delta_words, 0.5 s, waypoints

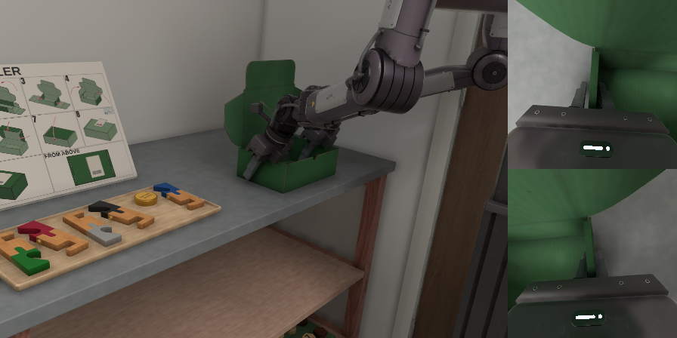R 178 400 1306, -33 89 30, 67 0 74, 9. L 27 398 1139, -39 87 31, 67 4 74, 22. Base. Camera 422, 2 32 95, 100 -8 0

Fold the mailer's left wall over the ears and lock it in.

R down 6 near 1 cw 1 close 9 L right 5 near 1 tipaway 1 tipright 3 B500500500
